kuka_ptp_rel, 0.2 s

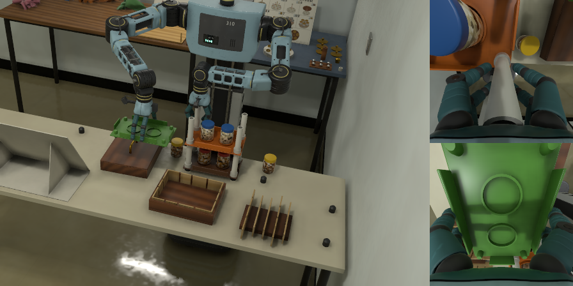R joints 85 41 -100 87 86 -76 -133, 522 -202 190, 1 0 -100, -100 0 -1, 112, tips 18 -77 124, 19 79 123, -19 79 123, -19 -78 123. L joints 69 15 -91 106 -112 89 3, 353 -23 174, 1 1 -100, 3 -100 0, 33, tips 18 26 131, 19 -24 131, -19 -17 129, -19 17 129. Torso joints 799. Base. Camera 2050 323 1247, -82 -13 -56, -21 97 9

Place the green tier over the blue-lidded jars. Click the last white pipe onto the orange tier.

R: SET_thumb({thumb_x 1.2, thumb_y 1.2, thumb_z 0.0})
R: SET_index({index_x 0.0, index_y 1.1, index_z 0.0})
R: SET_ring({ring_x -1.0, ring_y -1.0, ring_z -0.9})
L: GRIP(33.4)
L: SET_thumb({thumb_x 0.0, thumb_y -1.3, thumb_z 0.1})
L: SET_index({index_x 0.0, index_y 1.2, index_z 0.1})
L: SET_middle({middle_x 0.0, middle_y -1.3, middle_z 0.5})
L: SET_ring({ring_x 0.0, ring_y 1.9, ring_z 1.4})
